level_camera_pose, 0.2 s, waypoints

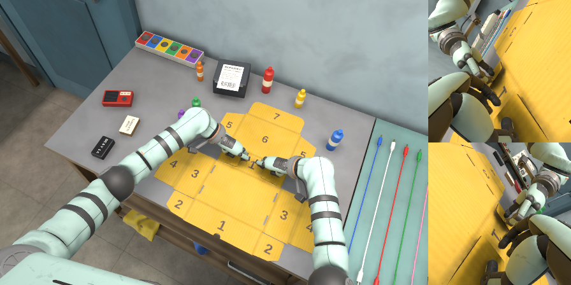R 159 891 431, -10 96 25, -87 -21 44, 12, tips 15 22 92, 14 56 92, 5 37 62. L 70 892 475, 26 96 6, -87 21 44, 12, tips 15 -22 91, 15 -56 91, 5 -37 62. Base. Camera 903, -1 86 51, 100 1 0
R540723358490596525413479544012t500500500i500500500m500500500 L518723369526596506413521544012t500500500i500500500m500500500 B500500500

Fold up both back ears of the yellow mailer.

R540720358490596525413479544012t499499500 L517721369526596506413521544013t499502501m500500501
